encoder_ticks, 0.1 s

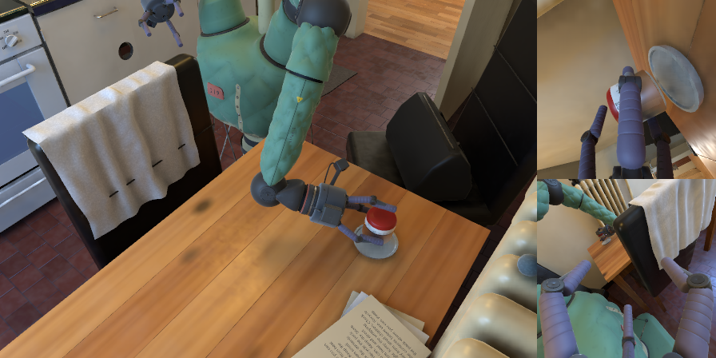R joints 33 -15 29 148 77 60 5, 288 -74 223, 43 86 -26, 90 -43 9, 102. L joints 32 46 15 82 -97 92 63, 394 643 71, -45 87 -21, 10 -19 -98, 72. Torso joints 125. Camera 978 813 757, -55 -44 -71, -62 78 -1
2423,1879,2379,3727,2923,2730,2110,102,2407,2568,2220,2986,942,3091,2762,72,125

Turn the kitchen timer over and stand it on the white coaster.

2423,1879,2379,3727,2922,2730,2110,102,2410,2580,2225,2983,922,3108,2773,68,125
